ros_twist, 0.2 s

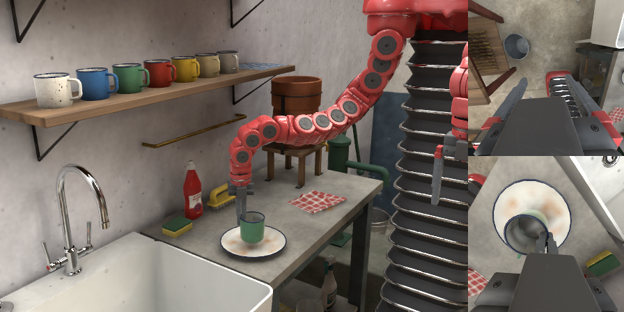R 506 -475 92, 0 0 -100, 64 -76 0, 3. L 655 168 373, 0 0 -100, 0 -100 0, 80. Camera 1536 289 735, -76 -58 -31, -60 80 -2

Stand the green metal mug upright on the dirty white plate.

right_twist: {linear: {x: 0.000, y: 0.000, z: 0.000}, angular: {x: 0.00, y: 0.00, z: 0.00}}
right_gripper: {position: 0.001}
left_twist: {linear: {x: -0.001, y: -0.001, z: 0.001}, angular: {x: 0.00, y: 0.00, z: 0.00}}
left_gripper: {position: 0.080}
